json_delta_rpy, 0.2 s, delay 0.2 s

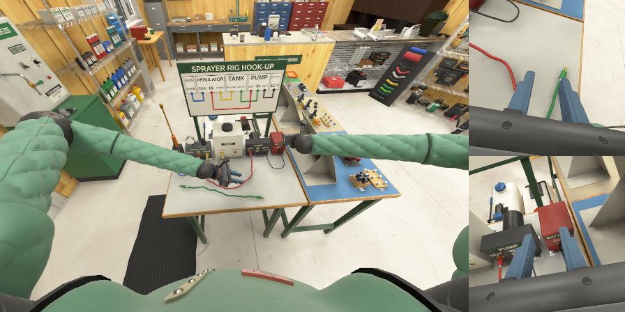R 802 -317 255, 85 2 -52, 2 -100 0, 34. L 599 -43 143, 11 -82 -56, -99 -14 0, 34. Base. Head -1 48. Camera 144 -4 835, 66 -1 -75, -2 -100 0

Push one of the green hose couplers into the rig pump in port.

{"right": {"position": {"x": -3.3, "y": -7.9, "z": 30.6}, "rotation": {"roll": 0.1, "pitch": -0.4, "yaw": -0.4}}, "left": {"position": {"x": -13.0, "y": -30.4, "z": -24.6}, "rotation": {"roll": 0.1, "pitch": 0.0, "yaw": -6.0}}}
